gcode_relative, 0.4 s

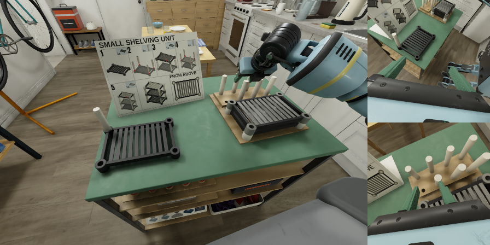R 641 -409 147, 57 -16 -80, -27 -96 0, 49. L 399 274 269, 22 -72 -66, -96 -29 -1, 110. Base. Head -17 46. Camera 214 -24 436, 66 -20 -72, -29 -96 0

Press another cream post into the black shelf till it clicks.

T1 G91 G1 X3.9 Y-24.5 Z-0.3 A0.2 B-0.1 C-1.9 S48.8
